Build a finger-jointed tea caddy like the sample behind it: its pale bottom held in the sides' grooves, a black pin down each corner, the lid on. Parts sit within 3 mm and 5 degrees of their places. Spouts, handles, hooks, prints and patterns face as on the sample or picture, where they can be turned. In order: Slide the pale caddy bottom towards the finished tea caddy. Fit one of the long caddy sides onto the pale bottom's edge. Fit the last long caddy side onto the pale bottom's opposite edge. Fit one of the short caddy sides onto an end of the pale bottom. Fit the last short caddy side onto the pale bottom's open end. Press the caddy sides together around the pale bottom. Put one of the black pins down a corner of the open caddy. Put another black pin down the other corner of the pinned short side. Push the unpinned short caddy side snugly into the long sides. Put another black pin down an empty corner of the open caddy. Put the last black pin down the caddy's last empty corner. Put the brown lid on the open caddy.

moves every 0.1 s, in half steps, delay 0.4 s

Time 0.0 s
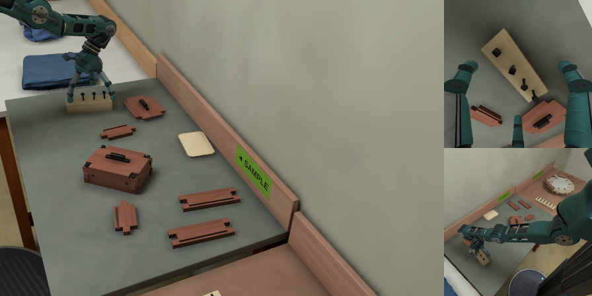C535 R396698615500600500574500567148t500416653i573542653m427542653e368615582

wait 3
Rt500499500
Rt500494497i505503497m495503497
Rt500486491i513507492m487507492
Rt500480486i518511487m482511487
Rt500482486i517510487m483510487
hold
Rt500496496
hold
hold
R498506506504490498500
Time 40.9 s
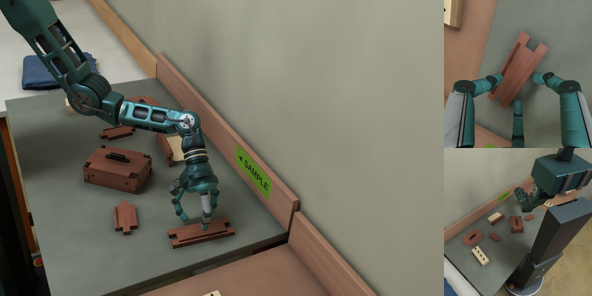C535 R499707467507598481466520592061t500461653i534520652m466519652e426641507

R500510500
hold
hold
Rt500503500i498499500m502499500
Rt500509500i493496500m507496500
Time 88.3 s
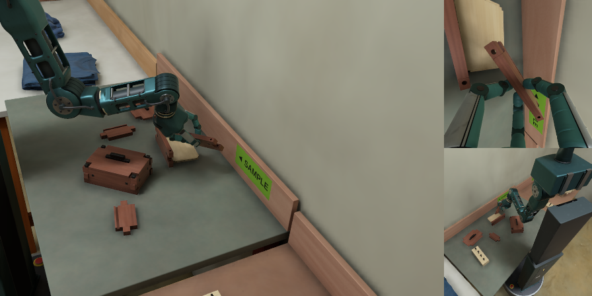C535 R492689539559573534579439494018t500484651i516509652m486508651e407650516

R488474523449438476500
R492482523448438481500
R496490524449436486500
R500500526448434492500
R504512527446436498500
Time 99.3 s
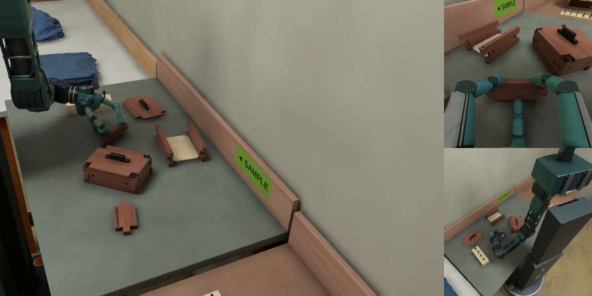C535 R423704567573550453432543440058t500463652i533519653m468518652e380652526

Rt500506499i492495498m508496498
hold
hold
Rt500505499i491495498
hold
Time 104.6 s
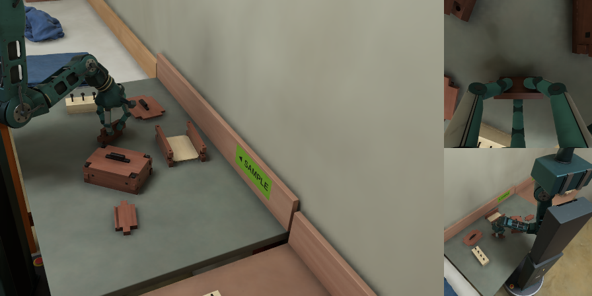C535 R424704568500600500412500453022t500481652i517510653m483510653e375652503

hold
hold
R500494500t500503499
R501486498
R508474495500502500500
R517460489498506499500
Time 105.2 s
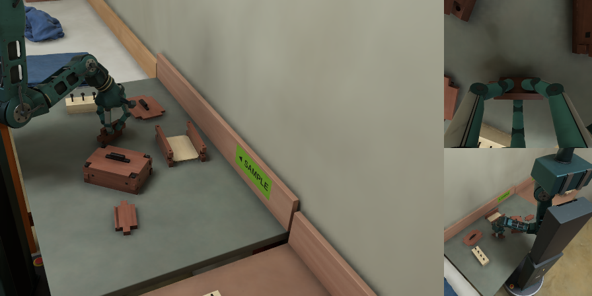C535 R424704568500600500412500453018t500483651i514508651m484509652e375652503

R536444478498510499500
R556436465499516502500
R577434459502522501500
R590440461504524501500
R599452457504526498500
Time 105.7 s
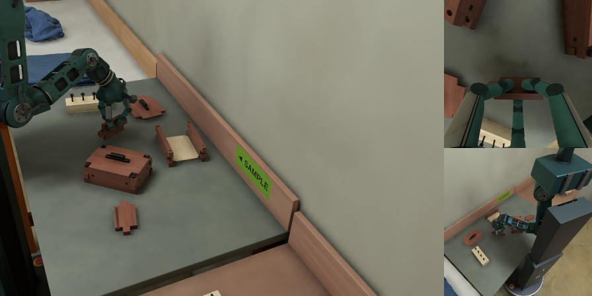C535 R427696566500600500410500457018t500483652i514508651m484509652e375652505

R603464452502528497500
R600480441498528496500
R597490432492526497500
R592502424488524497500
R588512423486524496500
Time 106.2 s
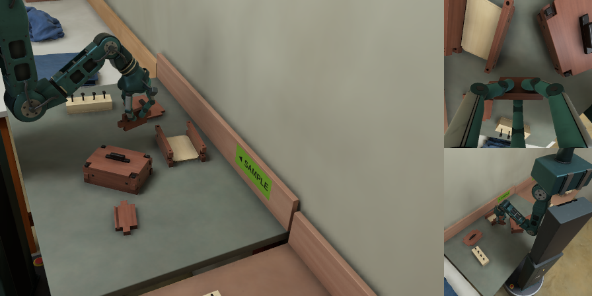C535 R451682554500600503403501478018t500483652i514508651m484509652e384653516

R584532433489524498500
R583550449497524501500
R575568472506522502500
R564576494513520502500
R545566508515516503500
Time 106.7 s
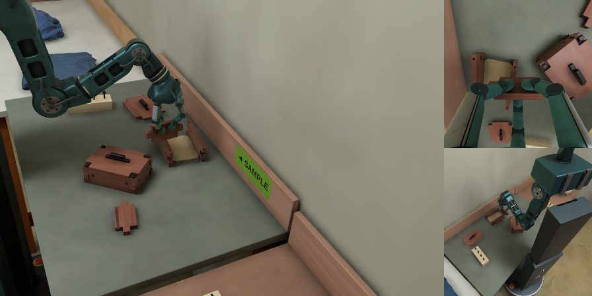C535 R474684535501600495400501500018t500483652i514508651m484509652e398652520

R528546511513510502500
R511524509
hold
hold
hold
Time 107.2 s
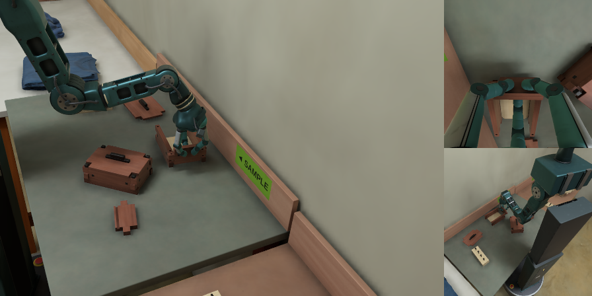C535 R489700533498600505401497516018t500483652i514508651m484509652e409649520

hold
R498506506498500499500
R498510511498500496500
R497514508498500496500
R499514504497500498500
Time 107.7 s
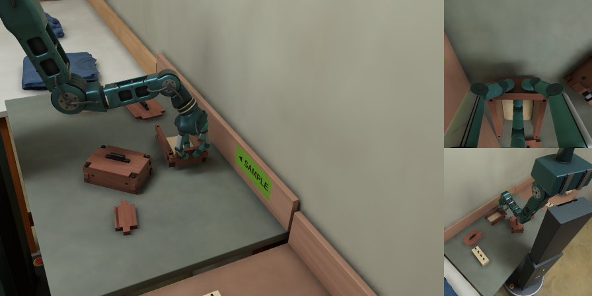C535 R489701533498600505401498516018t500483652i514508651m484509652e408649520

R499514502
R502512501i496498498
R500508500t500500499i499499499m504498498
Rt500496501i503502501m499501500
Rt500493501i507504501m495503500
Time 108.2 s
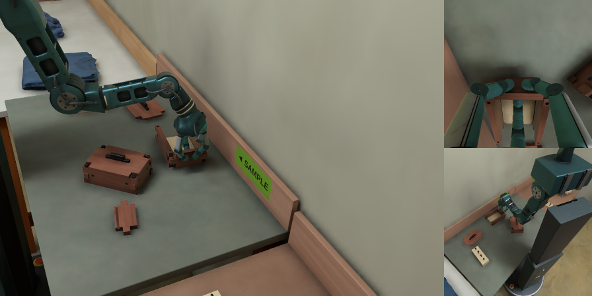C535 R489704535500600503401500516018t500483652i514508651m484509652e407649521

Rt500493501
Ri505503501
Rt500499500m498501501
hold
hold
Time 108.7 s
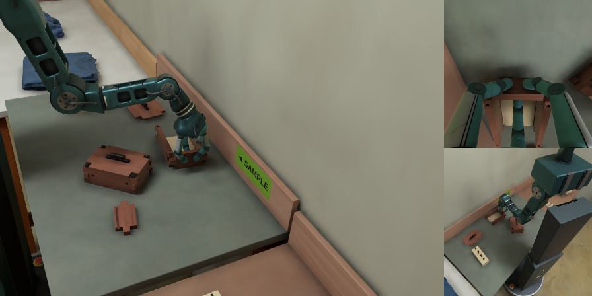C535 R489705535500600503401500516029t500477652i519511652m480511652e407649521

R501506498508500503500t500497500i502501500m498501500
R501514498515500507500
R501520498524500511500i502501500
R501524498528500511500
R498520503522500510500
R496512509516500505500
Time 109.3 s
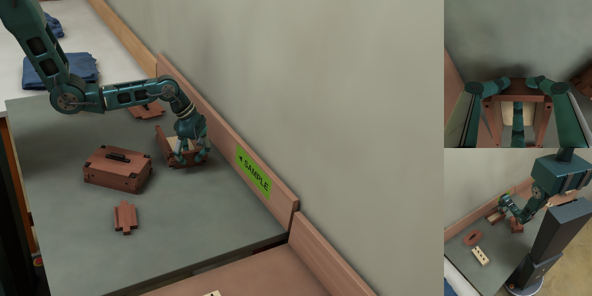C535 R489707535498600508401497516036t500473652i523513652m477513653e408649520

R496504514
R495502516
R494500517
R493500515
R495500511
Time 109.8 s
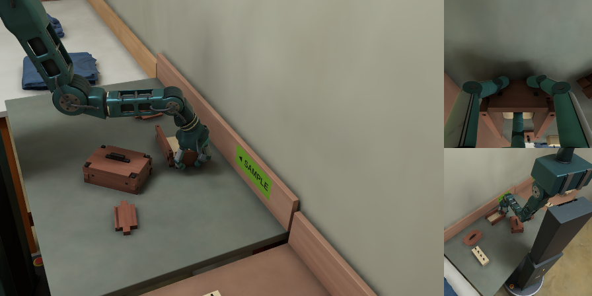C535 R488711537491596525402487515038t500472652i524514652m477513653e410648518

R498500506
hold
R499500502
hold
hold
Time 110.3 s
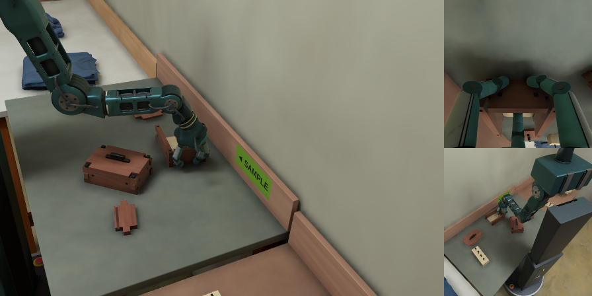C535 R487711540491597525402488515038t500472652i524514652m477514653e410649519

hold
R501496498496500499500
R501488498489500498500
R500474500479500491500
R499462502472500489500
R498452503472502489500
R497446501477502492500t500497500i502501500m497502500
R491450485485504497500t500492500i507504500m492504500
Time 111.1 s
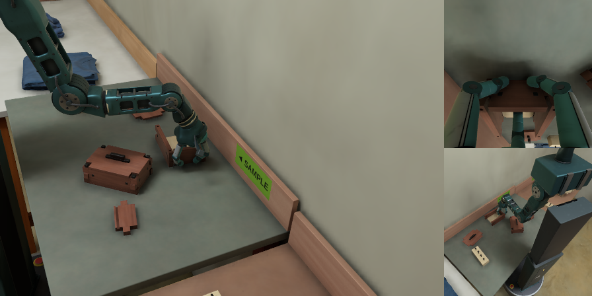C535 R487709540493598520402490515038t500472652i524514652m477514653e408649520

R483458463493510503500t500489500i510506500m490506500
R471472431498518506500
R458484406497526508500
R449496391496530509500
R447502387495532511500
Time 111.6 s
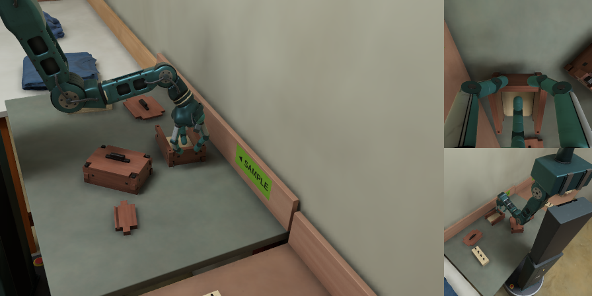C535 R486697537500600500402500519048t500467652i527516652m472516653e406650522

R446508384495534511500
R448514385493532510500
R447524387492532509500
R447530387492532509500
R447534394492530509500
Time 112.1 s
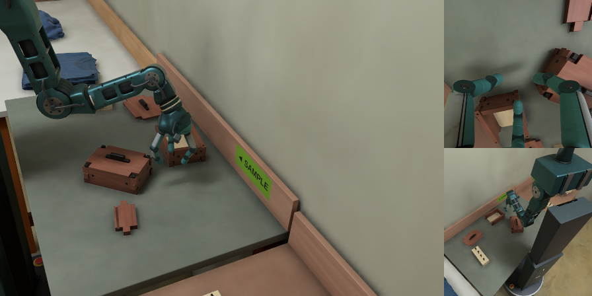C535 R474694512492600499410493543062t500461652i534520653m466520653e398652515

R451534404492526509500
R461530427494520506500
R476520453495514504500
R488510478
R495502492497502501500
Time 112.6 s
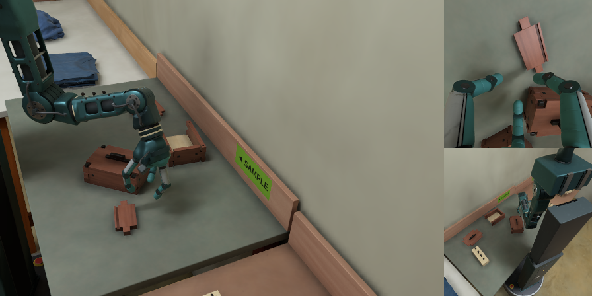C535 R460701483483599497426490567062t500461652i534520653m466520653e393652512

hold
hold
R502500501
hold
hold
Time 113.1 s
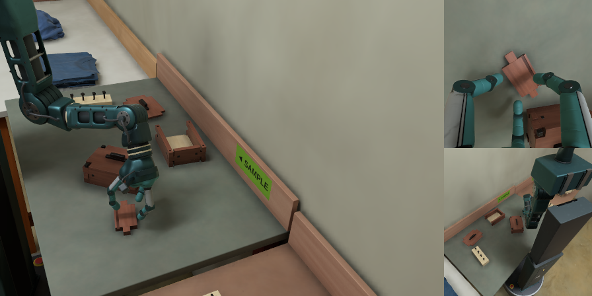C535 R455705474481598496433490573062t500461652i534520653m466520653e392653511

hold
R502506501
R502514501
R501522503500498500500
R501524503
R501524503
R500518500
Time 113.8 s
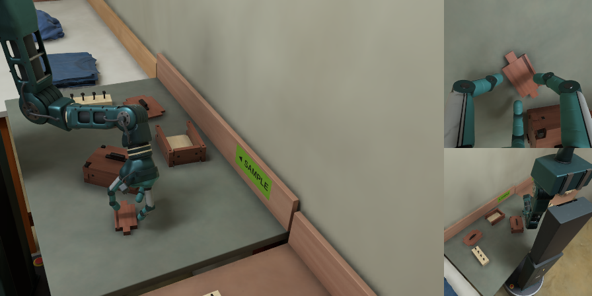C535 R455706474481598496433490573062t500461652i534520653m466520653e392653511

R500514500
R500510500
hold
hold
Rt500503500i498499500m502499500
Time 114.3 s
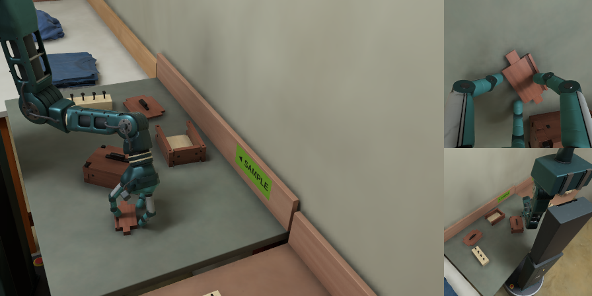C535 R455711474481598495432490573062t500461652i534520653m466520653e392653511

Rt500508500i493496500m507496500
Rt500511500i490494500m510494500
Rt500501500i498499500m502499500
Rt500504499i491495498m506497498
Rt500506498i489494497m507496497
hold
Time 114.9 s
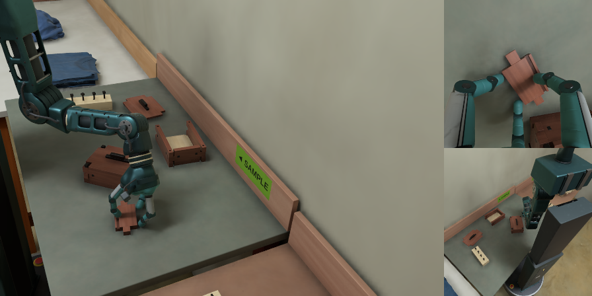C535 R455711474480598495432490573055t500466652i533519652m470517653e392653511

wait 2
R499498502
R499494502
R498484499499506497500
R498476499497514493500
R497472498495530485500
R494474498495548478500
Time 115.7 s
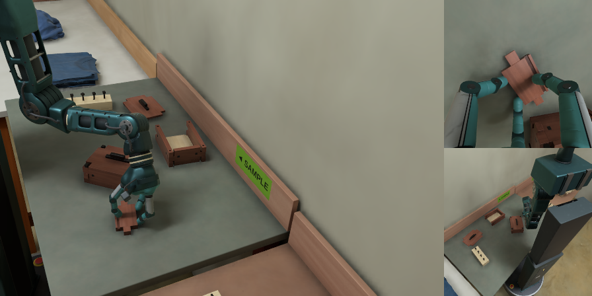C535 R455711475480598495432490573047t500471652i532519653m475515651e392653511

R491478499496562473500
R493482500498572470500
R493484500501576469500
R494486498504576469500
R494488498506576468500
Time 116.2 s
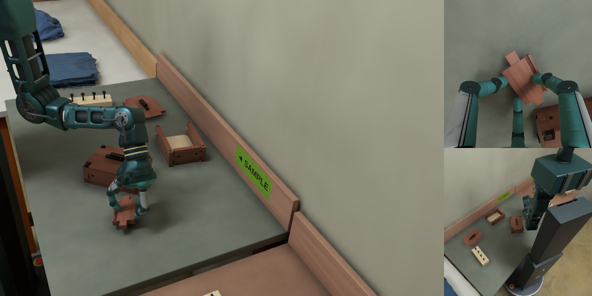C535 R454705474492600496453499588047t500471652i532519653m475515651e388653513

R494492498510576470500
R494494498514576471500
R496496499519576471500
R496498499521576471500
R496502499523574472500
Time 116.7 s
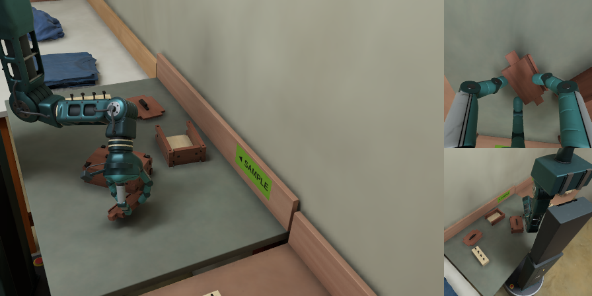C535 R453701474518598496520501598047t500471652i532519653m475515651e384653514

R496504499526572474500
R497504501531572475500
R497502501532572476500
R497504501534570477500
R497502501537570476500
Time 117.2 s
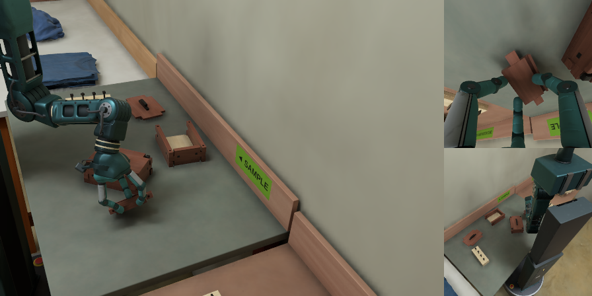C535 R452701474539592493574473562047t500471652i532519653m475515651e383653515

R497502501540570476500
R497498501540568476500
R499498502543566478500
R499494502546564477500
R497492501549562479500
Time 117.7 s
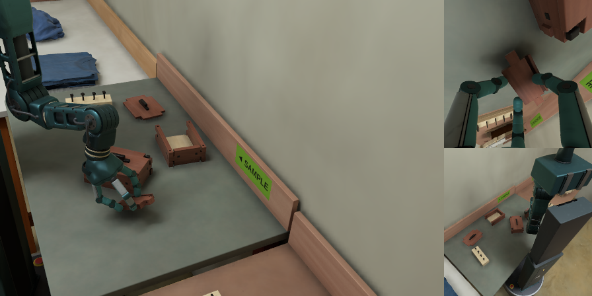C535 R452702474554584490584446495047t500471652i532519653m475515651e381653515

R494490501551562481500
R494488501552560482500
R494486501557558482500
R496486499560556484500
R494486498561554487500
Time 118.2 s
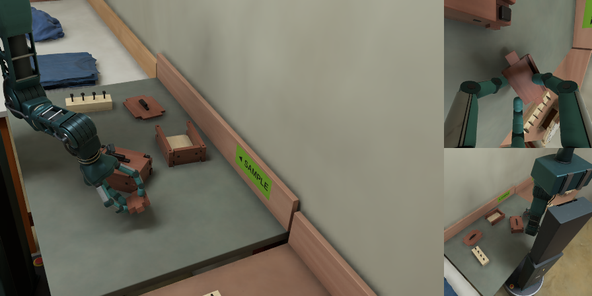C535 R452700474563577488550448430047t500471652i532519653m475515651e380653518

R492486497563550488500
R489488498565548492500
R488488497566548493500
R486490496569546497500
R484494495569542500500
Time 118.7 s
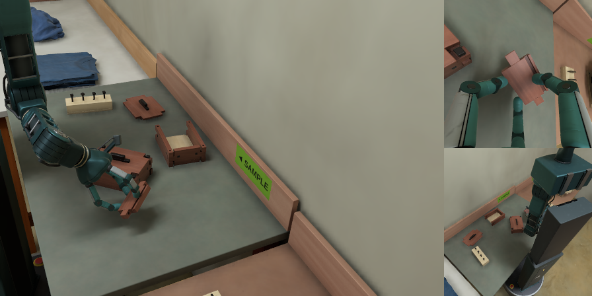C535 R450697474568573493499491400047t500471652i532519653m475515651e380653519

R485498493569540504500
R484500492572540506500
R481504492573536509500
R481506492573534512500
R481508492573532516500
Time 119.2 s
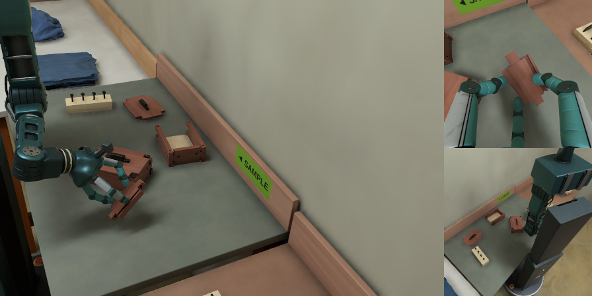C535 R447694474570571509461549422047t500471652i532519653m475515651e382653517

R479512491575530520500
R479514491573528524500
R480514490572526525500
R479516491571524527500
R479516491565520525500
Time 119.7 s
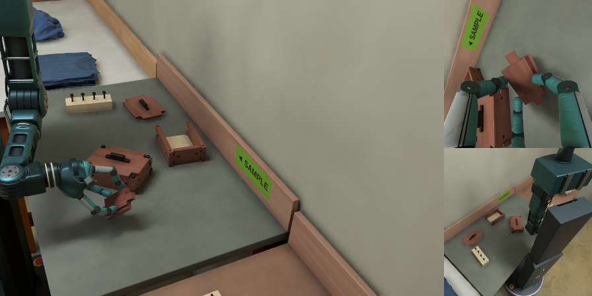C535 R442695472569564533437576484047t500471652i532519653m475514651e382653512

R484512495551514521500
R491506496533508515500
R495504497516504508500
R498502499
hold
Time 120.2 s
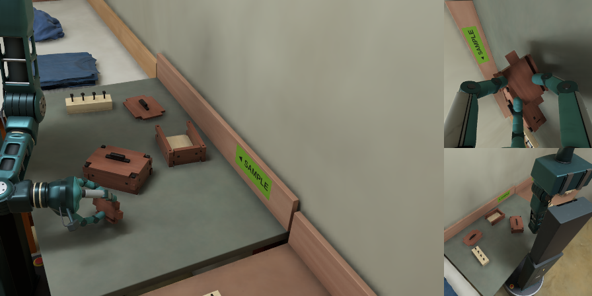C535 R437699470566551555425553541047t500471652i532519653m475514651e382653506

hold
hold
R500510500498500503500
R500520500496500507500
R500520500
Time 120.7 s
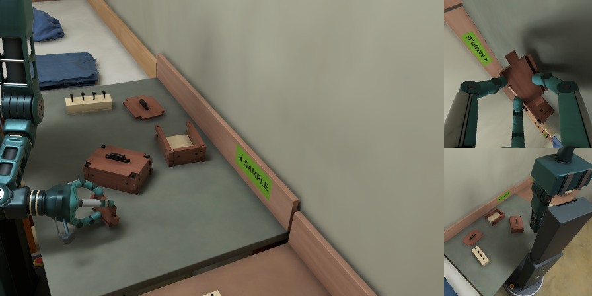C535 R436700470565548559424544548047t500471652i532519653m475514651e382653504

R500516500
R500514500t500501500i492495498m502499500
R500514500t500495500i497498499m496502501
R500514500499500502500t500491500i501501499m493504501
Rt500491501m493504501
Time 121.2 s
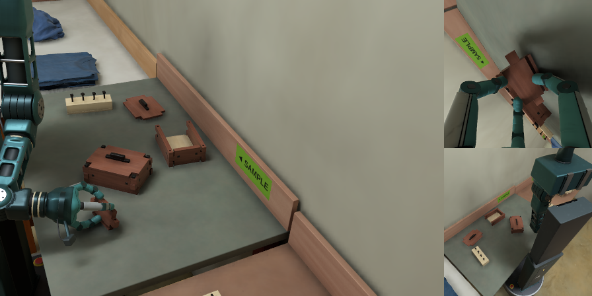C535 R436703470564550558423543547047t500471652i532518653m475515651e383652504

R499510497t500492501i503502500
R496508495t500495501m496502500
R494506491
R491506492
R493506493t500499500i500500501
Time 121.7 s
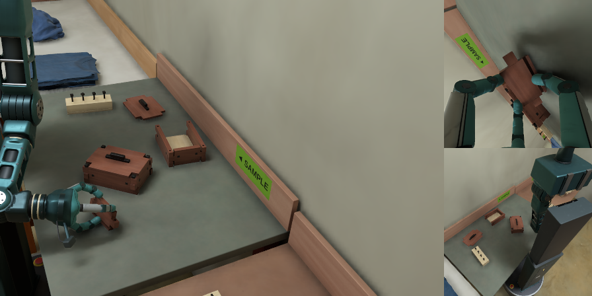C535 R435704470564550558423543548059t500462652i532519652m467519652e383652503

R494506494t500504499i495497499m506496499
Rt500506499i493496499m509495499
Rt500506499i494497498
Rm509495498
Ri501500500m508495499
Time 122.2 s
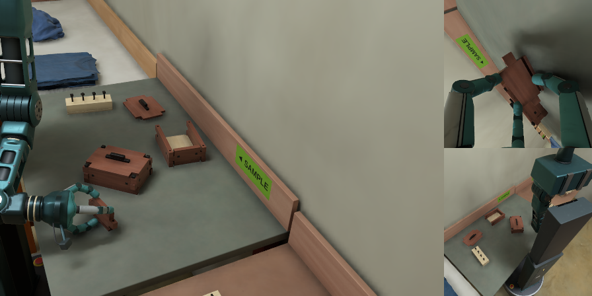C535 R433704468564550558423543548062t500460652i531518652m464521652e382652501

Rt500503500i503502501m504498499
Rt500502500i504502501m503498499
Rt500501500i504502501m502499500
R502506501
R500504500i502501500
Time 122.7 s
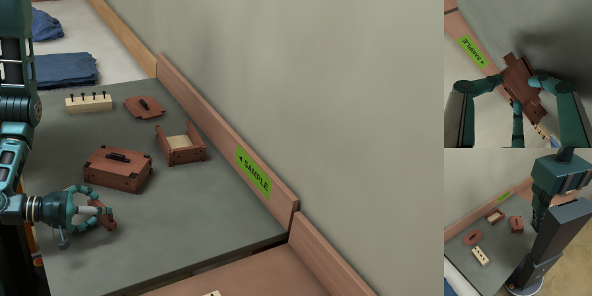C535 R433704468564550558423543548054t500462652i527516651m467519652e382652501

R498500499t500501500i502501500m501499500
R497496498501500503500t500499501i503502501m499500500
R497486498t500498501i504502501m498501500
R495478497498500503500t500502500i498499500m502499500
R497472498490500512500t500509500i492495500m508495500
R501472503479500522500t500512500i490494500m510494500
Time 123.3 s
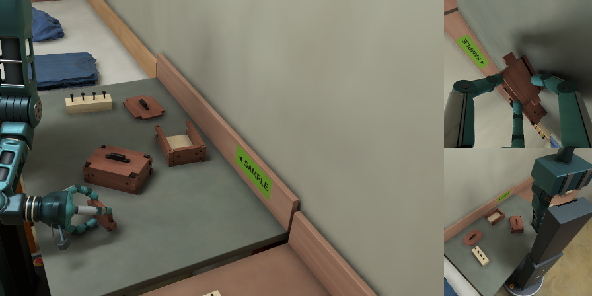C535 R433704467564550558423543548058t500462652i531518652m467519652e382652501

R508478510466500538500t500502499i497498499m503498499
R515484514456500550500t500506498i493496497m507496497
R516486515448498554500t500503500i498499500m503498500
R516486515447498556500t500504500i497498500m503498500
R515488514448500554500t500504499i495497499m504497499
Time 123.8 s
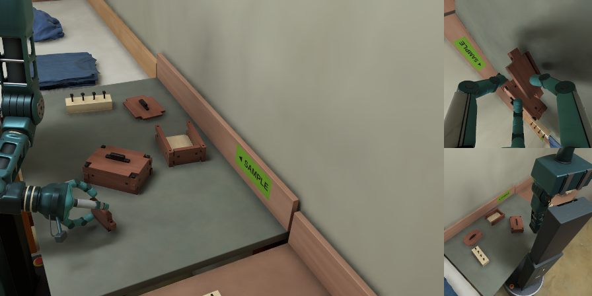C535 R432698467557564552418538543043t500471653i526515653m474515653e382653511

R513490513452500548500t500499500i501500500m499500500
R511492509464500536500t500502499i498499499m503498499
R508496505478500524500t500499501i503501501m498501501
R504498501488500511500t500501500i498499500m501499500
Rt500503499i495497499m504498499
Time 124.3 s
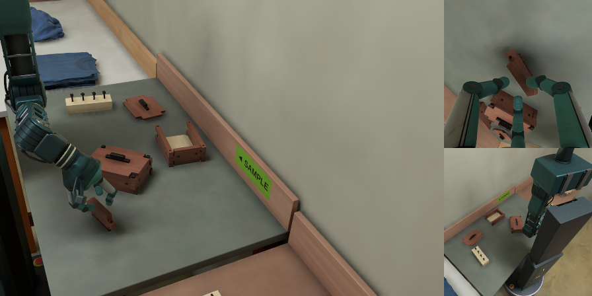C535 R435696470515598514406510532032t500475651i520512651m479512651e376653524

Rt500504499
Rt500498501i503502501m498501501
Ri505503502
hold
Rm498501501
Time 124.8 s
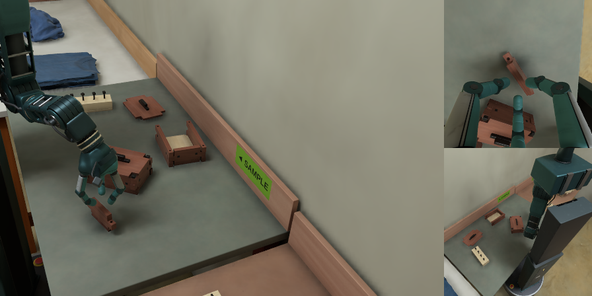C535 R436695470500600499405500531028t500476651i519511651m480511651e375653523

hold
R500502500
R500506500
R500512500500498500500
R500518500500496500500
R498522499
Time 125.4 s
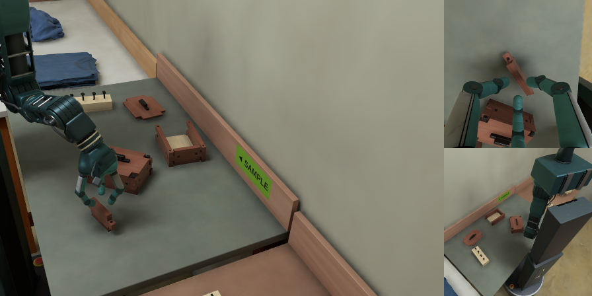C535 R436695471500600500405500531035t500474652i522513652m477513652e375653523

R498524499
R500522500
R500520500
R500518500
R500514500
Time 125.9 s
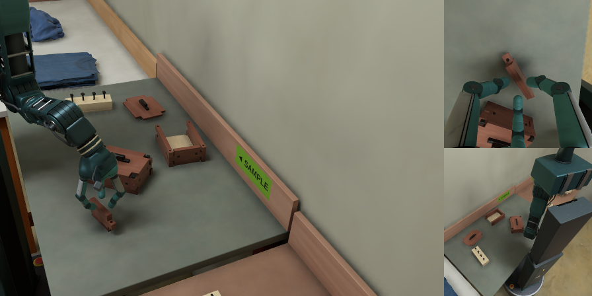C535 R436700470500600500404500529036t500474652i522513652m477513652e374652523

R502508501
R502504501
hold
hold
Rt500502500i498499500m502499500
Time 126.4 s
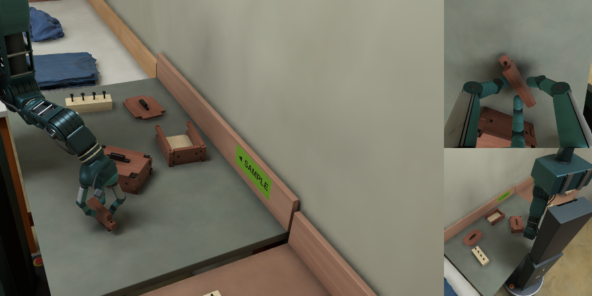C535 R436704470500600500404500529036t500474652i522513652m477513652e374652524

Rt500505500i496498500m504498500
hold
Rt500505500i496498500m504498500
Rt500504500i496498500m504498500
Rt500502499i496498498m504498498
Rt500501500i498499500m502499500
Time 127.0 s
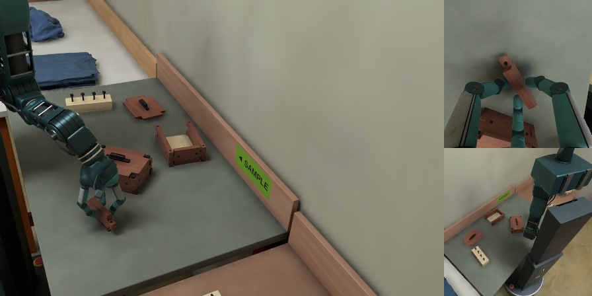C535 R436705471500600500404500529029t500478652i520511652m480511652e374652524

Rt500502499i497498499m502499499
Rt500505498i493496497m506496497
Rt500505498
hold
hold
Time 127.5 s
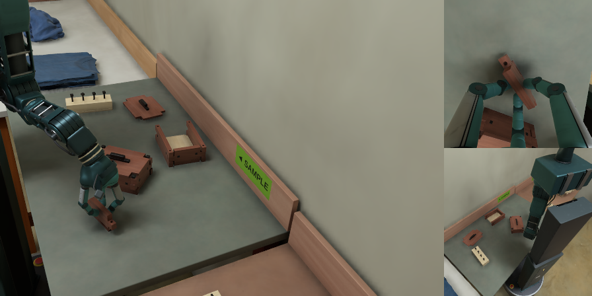C535 R436705471500600500404500529022t500481652i517510652m484510652e374652524

R500490500
R498480499
R498476499
R500478500
R502484501
